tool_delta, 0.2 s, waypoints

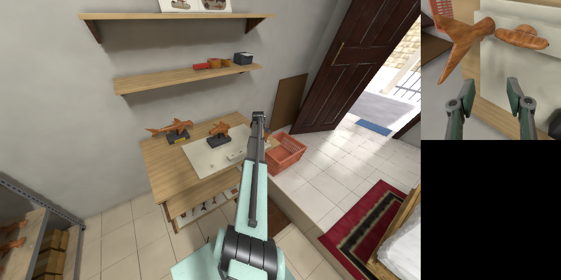R 382 694 892, 30 84 45, -69 52 -50, 44. Base. Camera 877, 0 67 74, 100 0 0

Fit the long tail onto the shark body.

R522460512480509507500 B500500500
